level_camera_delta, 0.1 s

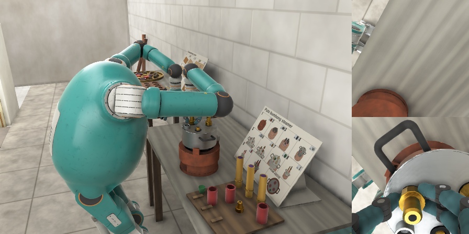R 65 541 1322, 1 100 0, 97 -1 -23, 21, tips 0 -20 144, 12 17 145, -12 20 146. L -11 579 1503, 0 100 2, 67 -1 74, 126, tips 0 95 132, 12 -93 134, -12 -93 134. Base. Camera 769, -1 37 93, 100 2 0

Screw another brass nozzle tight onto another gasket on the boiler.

R500501500500501500486t500509497i500494499m500492498 L500500500t500501499i500499500m500499500 B500500500
